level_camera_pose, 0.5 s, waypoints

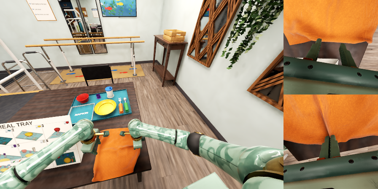R -27 658 265, 1 100 -1, -13 1 99, 2. L -265 601 226, 0 100 0, -1 0 -100, 47. Base. Head -18 40. Camera 677, 0 64 77, 100 0 0
R493665316501600499487501599002 L434650306500600500499500400047 B500500500 E500500

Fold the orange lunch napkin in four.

R502664323501600499480501598000
